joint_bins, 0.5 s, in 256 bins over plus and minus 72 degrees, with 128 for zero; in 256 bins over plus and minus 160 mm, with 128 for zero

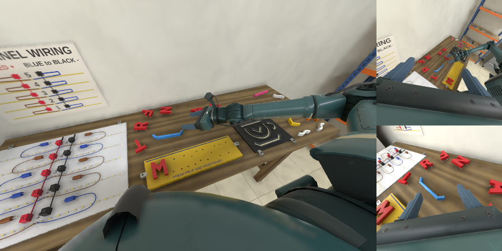R joints 83 68 -109 116 -138 10 36, 497 -177 105, 61 61 -50, 70 -71 -1, 80. L joints 85 64 -29 85 -55 90 -24, 449 307 511, 38 -83 -40, -90 -43 5, 110. Torso joints 423. Base. Head -20 46. Camera 105 -28 503, 65 -24 -72, -35 -94 0

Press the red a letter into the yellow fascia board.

120 124 140 112 119 149 150 186 127 129 128 129 128 127 128 255 130 128 128 128 128 128
